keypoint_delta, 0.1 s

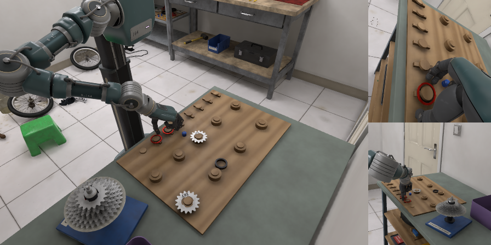R -86 628 661, 1 100 -1, 93 -1 36, 57, tips 15 11 124, 24 83 125, 7 83 126, -10 40 66, -21 39 59. Base. Camera 653, -2 67 74, 100 4 0

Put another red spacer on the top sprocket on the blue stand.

R500500500505501501496501498t500502500i500499500m500498500r500500499l500500500 B500500500
